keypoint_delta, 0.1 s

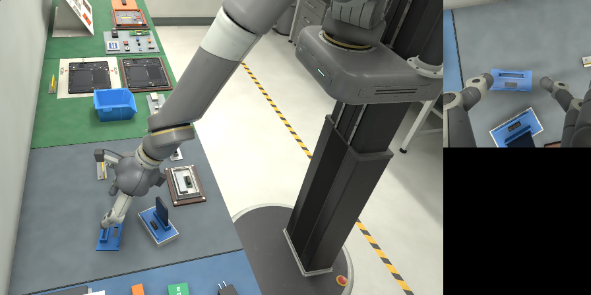R -199 676 565, -51 86 -3, -7 0 100, 77, tips 0 -51 176, 30 122 159, 0 49 178, -30 124 157. Base. Camera 771, 7 64 77, 99 -10 0

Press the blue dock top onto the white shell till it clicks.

R488532489500500495499500504t500500500i500504497m500501500r500500500 B500500500
